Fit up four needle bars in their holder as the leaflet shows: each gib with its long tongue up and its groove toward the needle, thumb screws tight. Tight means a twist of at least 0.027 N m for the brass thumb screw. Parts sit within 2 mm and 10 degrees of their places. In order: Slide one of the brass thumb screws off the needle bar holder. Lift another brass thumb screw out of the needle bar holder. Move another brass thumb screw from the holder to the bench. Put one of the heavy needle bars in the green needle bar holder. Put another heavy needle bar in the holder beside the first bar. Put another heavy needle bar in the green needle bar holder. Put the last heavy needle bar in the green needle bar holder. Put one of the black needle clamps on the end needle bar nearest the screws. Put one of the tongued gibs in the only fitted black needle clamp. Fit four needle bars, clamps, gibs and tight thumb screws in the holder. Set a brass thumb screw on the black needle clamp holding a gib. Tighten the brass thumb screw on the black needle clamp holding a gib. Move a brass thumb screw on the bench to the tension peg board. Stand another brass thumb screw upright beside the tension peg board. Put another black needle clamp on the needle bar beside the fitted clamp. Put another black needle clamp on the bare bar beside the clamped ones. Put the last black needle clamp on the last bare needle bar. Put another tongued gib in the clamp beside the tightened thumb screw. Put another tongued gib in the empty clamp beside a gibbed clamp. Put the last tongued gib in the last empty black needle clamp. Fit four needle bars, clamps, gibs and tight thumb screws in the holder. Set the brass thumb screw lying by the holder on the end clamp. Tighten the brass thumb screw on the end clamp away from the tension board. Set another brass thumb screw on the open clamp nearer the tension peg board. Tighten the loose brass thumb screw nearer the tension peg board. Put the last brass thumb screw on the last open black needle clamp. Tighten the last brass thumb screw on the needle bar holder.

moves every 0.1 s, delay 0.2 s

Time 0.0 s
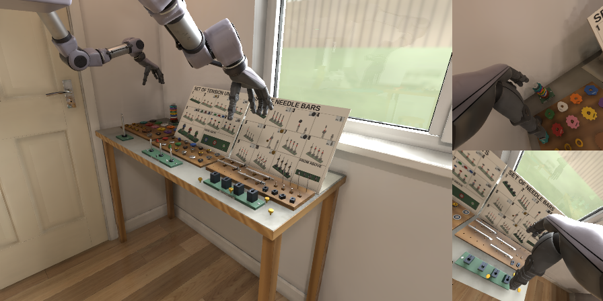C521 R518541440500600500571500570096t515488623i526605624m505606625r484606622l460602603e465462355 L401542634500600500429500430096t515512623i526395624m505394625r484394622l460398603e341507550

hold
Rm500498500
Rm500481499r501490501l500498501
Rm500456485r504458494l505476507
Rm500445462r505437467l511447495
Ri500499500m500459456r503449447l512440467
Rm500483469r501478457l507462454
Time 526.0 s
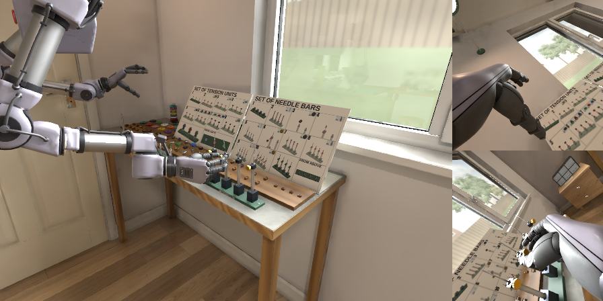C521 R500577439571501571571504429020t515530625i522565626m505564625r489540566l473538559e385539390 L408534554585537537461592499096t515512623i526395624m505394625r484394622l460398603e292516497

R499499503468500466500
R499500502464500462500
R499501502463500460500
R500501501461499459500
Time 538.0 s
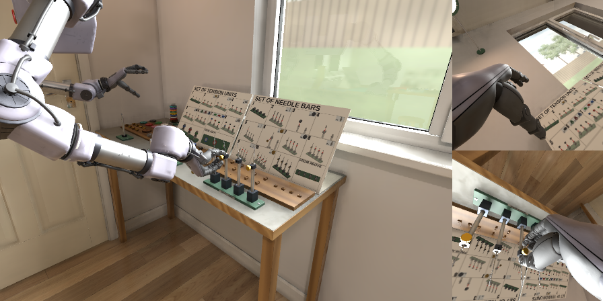C521 R500577439571500571476594524020t515529625i522565626m505564625r489541566l473538560e417520352 L408534554585537536461592499096t515512623i526395624m505394625r484394622l460398603e292516497

Rt500506500
Rm500495500
Rt500505499i500496499m500497499
Rt501507497i500495498m500497498r500500497l500500498
Rt501505499i500496499m500499499
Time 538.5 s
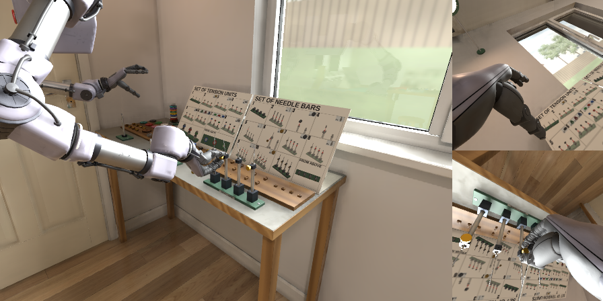C521 R500577439571500571476594524011t515534625i522560626m505560626r489541566l473538560e417520352 L408534554585537536461592499096t515512623i526395624m505394625r484394622l460398603e292516497

R500501500505500506500m500498499r500500497l500500497
R500501500513500514500t500506499i500496499r500500497
R500501500523500523500l500500498
R500500500531500531500t501505498r500501497l500501498
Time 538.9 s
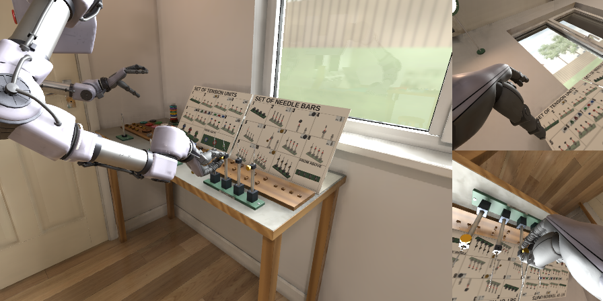C521 R500577439571500570473592527009t515535625i521558626m505559625r489541563l473538557e417520353 L408534554585537536461592499096t515512623i526395624m505394625r484394622l460398603e292516497

R500500500535500536500m500499500r500501499
R500500501536500536500t502504499i500498499
R499500501536501537500t501504499r500500501l500500501
R499500501536500537500t501505499i500497499m500498499
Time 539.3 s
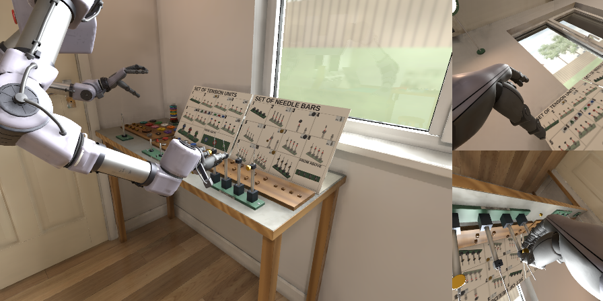C521 R500577439571500571442557558008t514535624i521558625m505559625r488541560l473538555e418525357 L408534554585537536461592499096t515512623i526395624m505394625r484394622l460398603e292516497

R500500501536500537500
R500500501536500536500
R499500501536500537500l500500499
R499500501536500537500
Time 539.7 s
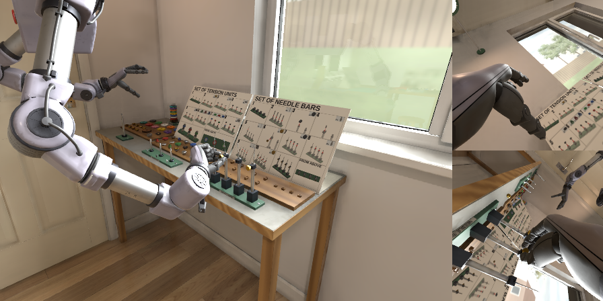C521 R500577439571500570430485570009t515535624i521559625m505559625r488541561l473538556e419536370 L408534554585537537461592499096t515512623i526395624m505394625r484394622l460398603e292516497

R499500501536500537500m500499500
R499500501536500537500t501504499
R499500501535501536500l500500501
R499499501535501536500
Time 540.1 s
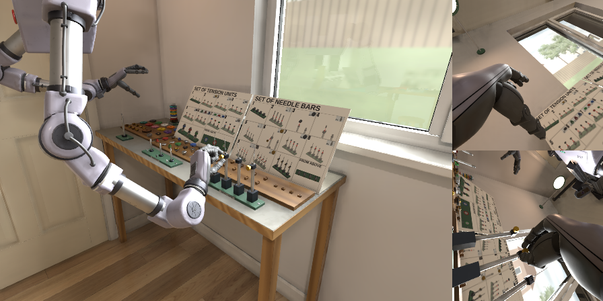C521 R499577439571500571456421543009t515535624i521558625m505559625r488541561l473538555e418545385 L408534554585537537461592499096t515512623i526395624m505394625r484394622l460398603e292516497

R499499501535500537500r500499501
R500500500535500536500i500498499
R500500499530501531500t501503499
R499500500522501524500r500500501l500500501
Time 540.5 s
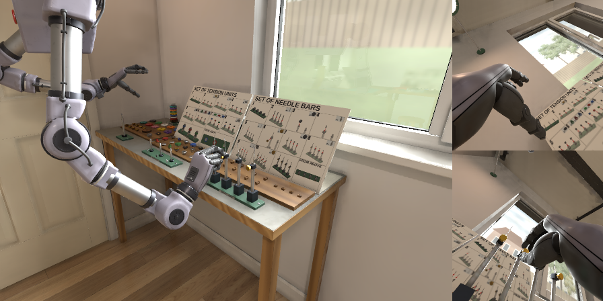C521 R499577440571500571505400494009t515535625i521558625m505559625r488541561l473538556e410548396 L408534554585537537461592499096t515512623i526395624m505394625r484394622l460398603e292516497

R500499500518500520500t501504499i500498500
R500499500517500519500t501506499i500498500m500497499
R500499500517500518500t501505499r500500499l500500499
R500500500517500518500m500498499
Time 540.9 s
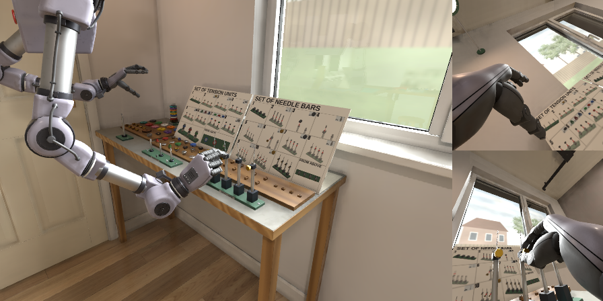C521 R499577440571499571540418459009t515535624i521557625m505560626r489541562l473538556e400547399 L408534554585537536461592499096t515512623i526395624m505394625r484394622l460398603e292516497

R500500500517500518500t501504499i500499500
R500500500518500519500t500503499i500501500
R500500500517500519500t500502499m500498499
R500500499517500519500r500500501l500500501
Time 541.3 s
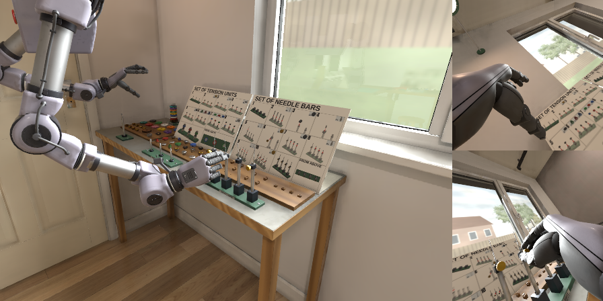C521 R499576440571499571558444441008t515536624i521557625m505561626r489541561l473538556e392545399 L408534554585537536461592499096t515512623i526395624m505394625r484394622l460398603e292516497

R500500499517500519500r500500502
R500500499518501518500t501504499i500498500m500496498r500500501
R500500499517500518500t501505499m500495498
R500500499518500519500t501506499i500497499r500501498l500500499
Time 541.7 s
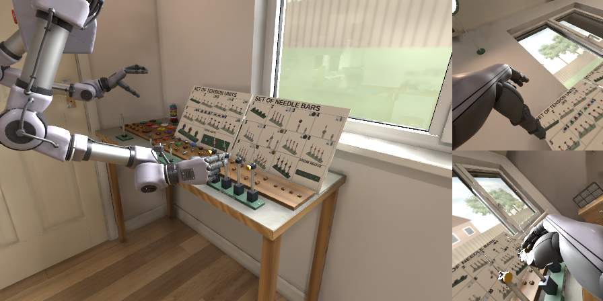C521 R500577439571500570569479431009t515535624i521558625m505561626r489541562l473538556e386542397 L408534554585537536461592499096t515512623i526395624m505394625r484394622l460398603e292516497

R500500500517499519500r500500497l500500498
R500500501518499519500t501505499i500498499m500498499r500501497
R501500501518499519500t501504499i500499500r500500499
R501501500518500519500t501503499i500501500r500500501
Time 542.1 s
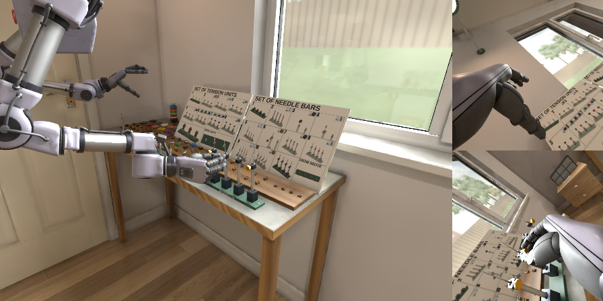C521 R500576439571499570569515429008t515535625i521557625m505560625r488541561l473538555e386538387 L408534554585537536461592499096t515512623i526395624m505394625r484394622l460398603e292516497

R501501500517500519500t501502499m500498499r500499502l500500501
R501501500517499519500r500499502l500500502
R501501500518499519500t501503499i500499500m500497499r500500502
R501501500518500518500t501506499i500498500m500496499r500500501
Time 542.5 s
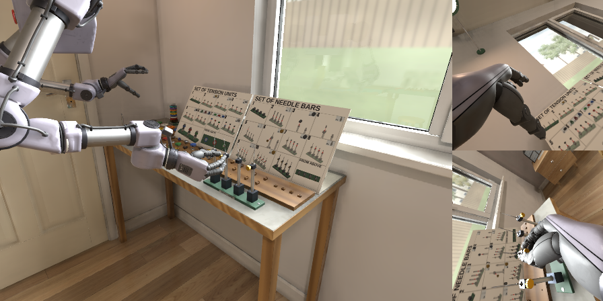C521 R500576440572499570561550438009t515535624i521558625m505560625r489541561l473538555e395533372 L408534554585537536461592499096t515512623i526395624m505394625r484394622l460398603e292516497

R501501500512500513500t501508498i500497499m500495498r500501498l500500498
Ri500497499
Rt501506499i500498500m500497499r500500497
Rt501505499i500499500r500500499l500501499
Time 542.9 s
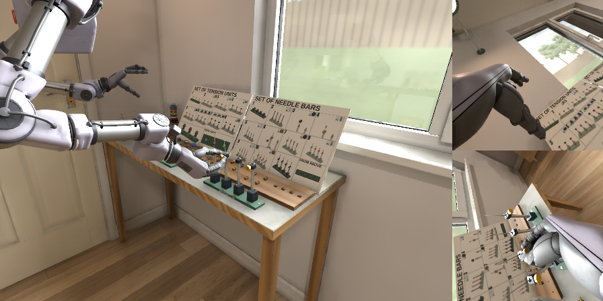C521 R500576440572499570546576454008t515535624i521557625m505560625r489541562l473538556e407528362 L408534554585537536461592499096t515512623i526395624m505394625r484394622l460398603e292516497

Rt501504499m500498499
Rt501503499i500500499
Rt500501500i500500501m500499500l500499501
Rt500501500i500500501m500501500
Rt500499500i500501500
Rm500502500
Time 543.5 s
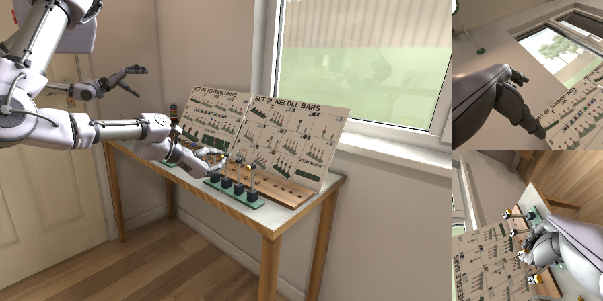C521 R500576440571500570545576454010t515534625i521558626m505560625r488541560l473539554e408528361 L408534554585537536461592499096t515512623i526395624m505394625r484394622l460398603e292516497

Ri500502499
Rt500497500i500503500m500503500
Rt500495499i501506500m500504500r500499502l500500501
Rm500503500r500499504l500500503
Rt500498500m500501500r500499505l500500504
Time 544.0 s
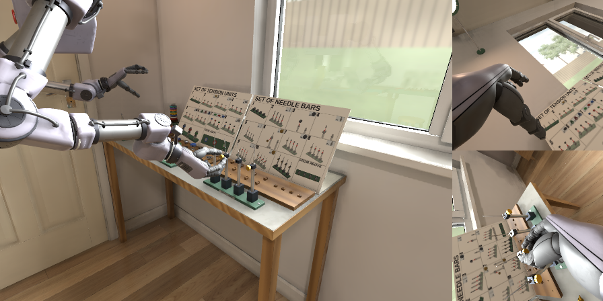C521 R500577440571500570545576454013t515532625i522559625m505562625r488541560l473538555e408528361 L408534554585537536461592499096t515512623i526395624m505394625r484394622l460398603e292516497

Rr500500504
Rt500501500
hold
R498500498r500500501l500499501
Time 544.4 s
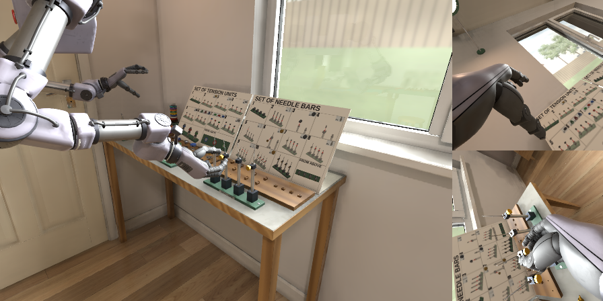C521 R500577440571500570545576454021t515528625i522564625m505565625r489540565l473538558e408528361 L408534554585537536461592499096t515512623i526395624m505394625r484394622l460398603e292516497

R496500496
R494500494
R493499493
R494495493
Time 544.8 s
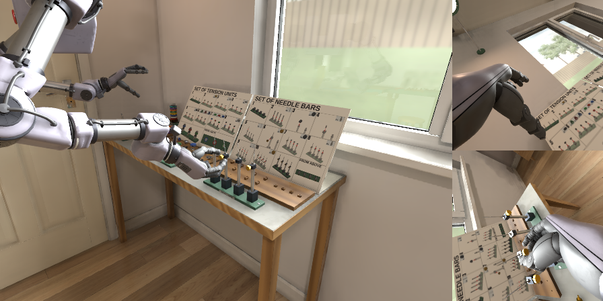C521 R499577439571500570545576454020t515529624i522564625m505565625r489540566l473537560e407527360 L408534554585537536461592499096t515512623i526395624m505394625r484394622l460398603e292516497

R497491493
R501485495
R504481497
R507483502
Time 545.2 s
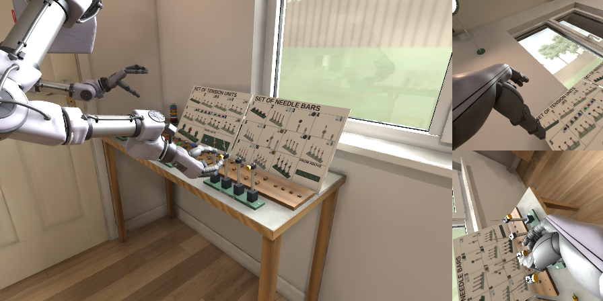C521 R497574436571500570545576454020t515529624i522564625m505565625r489540566l473537560e408523356 L408534554585537536461592499096t515512623i526395624m505394625r484394622l460398603e292516497

R509487506
R508492508
R506496506
R503498503
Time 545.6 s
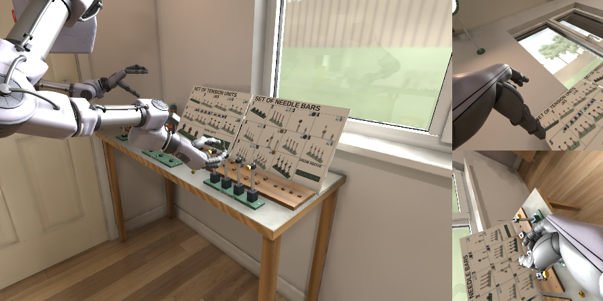C521 R500567437571500570545576454020t515529624i522564625m505565625r489540566l473537560e415520352 L408534554585537536461592499096t515512623i526395624m505394625r484394622l460398603e292516497

hold
R500500500
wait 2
R501501501
R502501501
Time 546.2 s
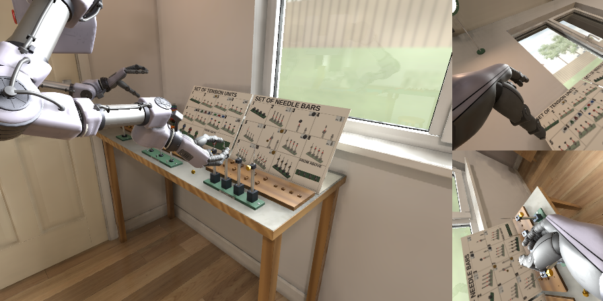C521 R501567438571500570545576454020t515529624i522564625m505565625r489540566l473537560e416521353 L408534554585537536461592499096t515512623i526395624m505394625r484394622l460398603e292516497

R504502502
R505503502
R505503502
R504502502
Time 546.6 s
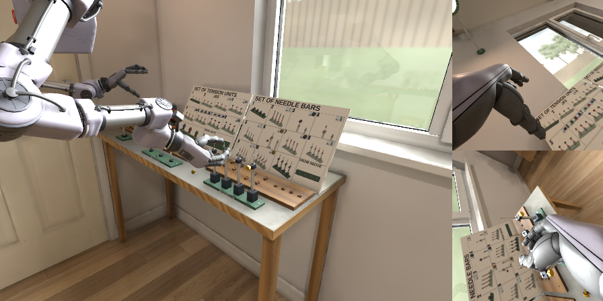C521 R502567439571500570545576454020t515529624i522564625m505565625r489540566l473537560e416521354 L408534554585537536461592499096t515512623i526395624m505394625r484394622l460398603e292516497

R503501502
R502500502
R502500502
hold
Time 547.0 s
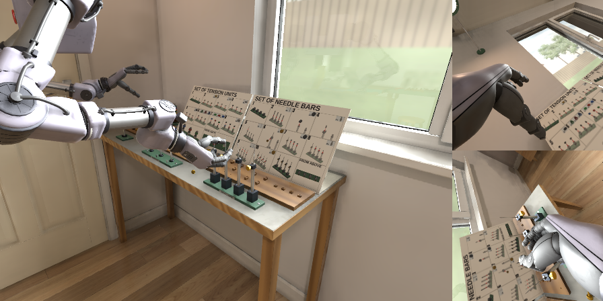C521 R504568439571500570545576454020t515529624i522564625m505565625r489540566l473537560e416523355 L408534554585537536461592499096t515512623i526395624m505394625r484394622l460398603e292516497

R501500501
hold
hold
hold
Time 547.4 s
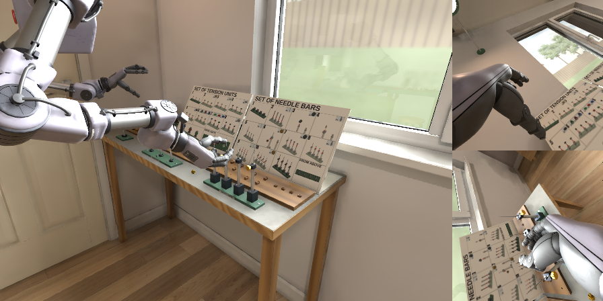C521 R504568440571500570545576454020t515529624i522564625m505565625r489540566l473537560e417524356 L408534554585537536461592499096t515512623i526395624m505394625r484394622l460398603e292516497

hold
R499500499
hold
R499500499
R498500498
R496500496
R492500492
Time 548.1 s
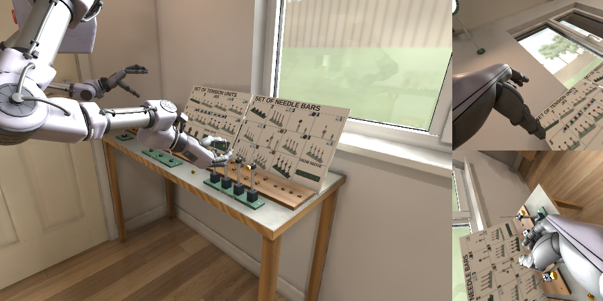C521 R504568440571500570545576454020t515529624i522564625m505565625r489540566l473537560e417523356 L408534554585537536461592499096t515512623i526395624m505394625r484394622l460398603e292516497

R490500490
R490500490
R493500492
R496499496
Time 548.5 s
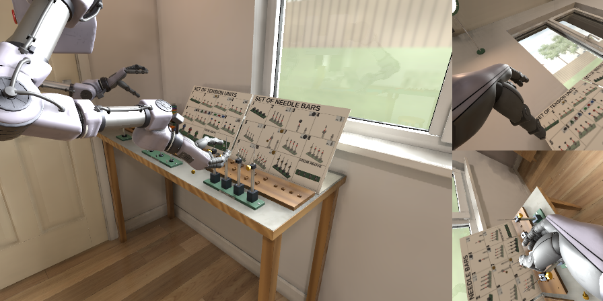C521 R501568437571500570545576454020t515529624i522564625m505565625r489540566l473537560e416520353 L408534554585537536461592499096t515512623i526395624m505394625r484394622l460398603e292516497

hold
R500500500
hold
R499500499
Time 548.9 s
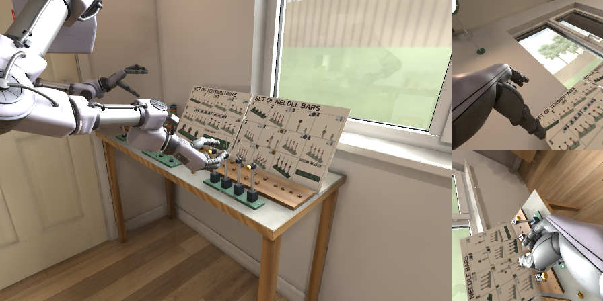C521 R499568435571500570545576454020t515529624i522564625m505565625r489540566l473537560e415518351 L408534554585537536461592499096t515512623i526395624m505394625r484394622l460398603e292516497

R495500495
R491500490
R486500485
R484500483
R484500484
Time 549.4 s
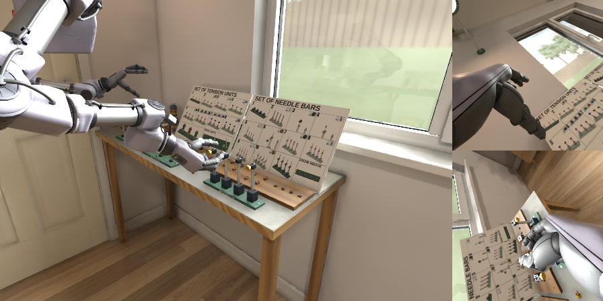C521 R497568433571500570545576454020t515529624i522564625m505565625r489540566l473537560e415515349 L408534554585537536461592499096t515512623i526395624m505394625r484394622l460398603e292516497

R488500488
R493500494
R498500498
hold
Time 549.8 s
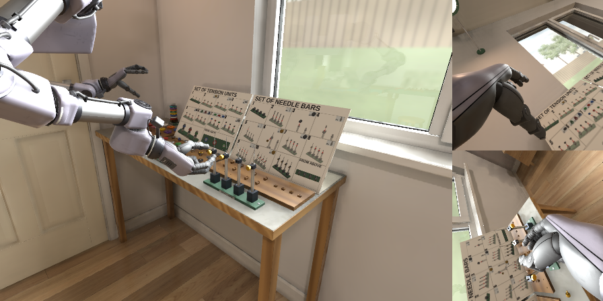C521 R491568427571500570545576454020t515529624i522564625m505565625r489540566l473537560e413508345 L408534554585537536461592499096t515512623i526395624m505394625r484394622l460398603e292516497

hold
B498501503
B493504513
B486508527
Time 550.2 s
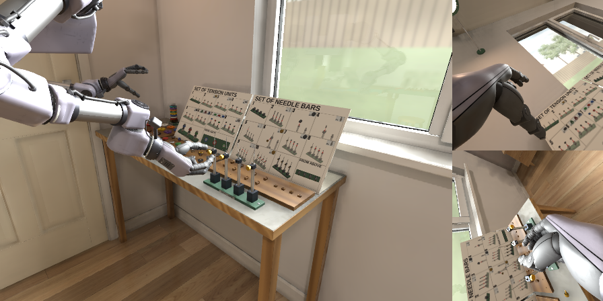C521 R490568426571500570545576454020t515529624i522564625m505565625r489540566l473537560e413508345 L408534554585537536461592499096t515512623i526395624m505394625r484394622l460398603e292516497

B479513541
B473516553
B467519563
B463521571
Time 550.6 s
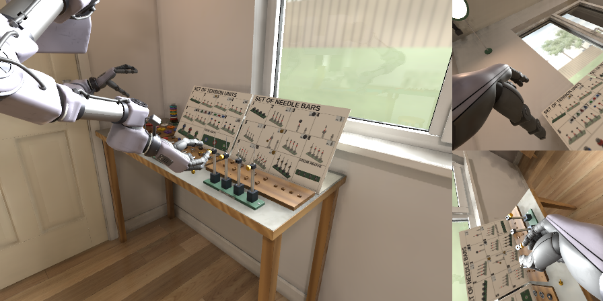C521 R486568436565500576549576458020t515529624i522564625m505565625r489540566l473537560e415508347 L392534556582537544461592496096t515512623i526395624m505394625r484394622l460398603e284516491

B460522575
B459522577
B460522576
B463521571
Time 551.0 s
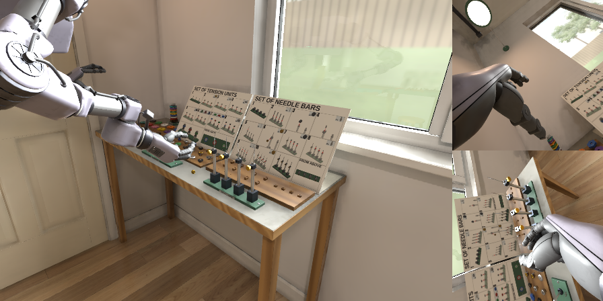C521 R471568456548500588557576469020t515529624i522564625m505565625r489540566l473537560e419508355 L354534555571537560463592488096t515512623i526395624m505394625r484394622l460398603e263516470

B467519564
B472516554
B477513544
B484509531
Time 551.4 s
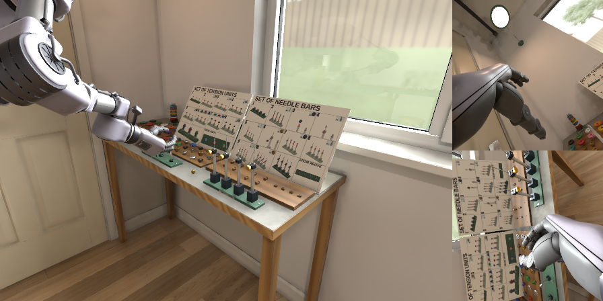C521 R452568473529500596562576481020t515529624i522564625m505565625r489540566l473537560e423508363 L319534546558537573466592480096t515512623i526395624m505394625r484394622l460398603e246516443

B492504516
hold
hold
hold
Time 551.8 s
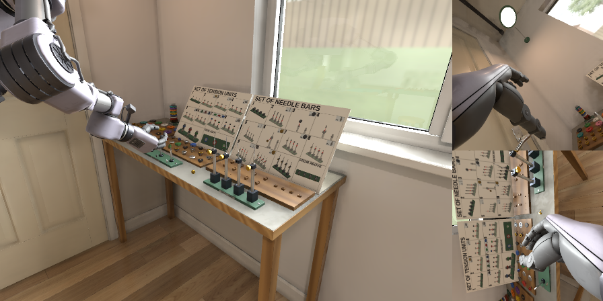C521 R445568478522500598563576486020t515529624i522564625m505565625r489540566l473537560e424508367 L306534540552537577467592478096t515512623i526395624m505394625r484394622l460398603e240516430

hold
hold
Rt500498501i500503501m500499499
Rt500489502i501513503m500490492
Rt500474502i502525502m500479474
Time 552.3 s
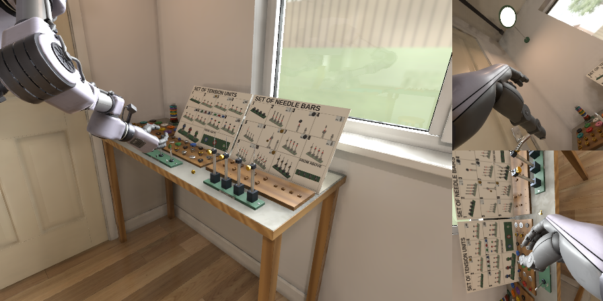C521 R445568478522500598563576486020t515529624i522565625m505565625r489540566l473537560e424508367 L307534541552537577467592478096t515512623i526395624m505394625r484394622l460398603e240516430

Rt501466499i503530499m500480459
Rt501470497i503527497m500490464
Rt500482496m500500477
Rm500501490
